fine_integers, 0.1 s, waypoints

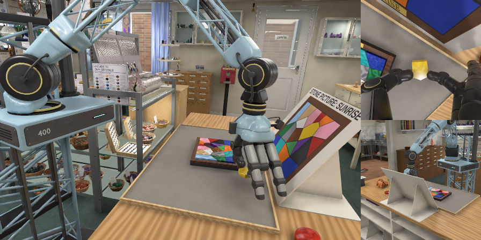R 708 191 54, 2 -1 -100, 67 -74 2, 30, tips 0 -29 158, 30 114 165, 0 24 161, -30 114 166. Camera 797 -408 383, -44 85 -30, 88 47 4
70832,19136,5402,29106,11267,180,2972,0,-2927,15798,3034,11422,16544,0,2376,16050,-3034,11393,16566

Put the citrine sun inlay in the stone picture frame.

65656,23979,6220,30704,5532,7,1483,0,-2751,15728,3034,11423,16548,0,2075,15942,-3034,11413,16557
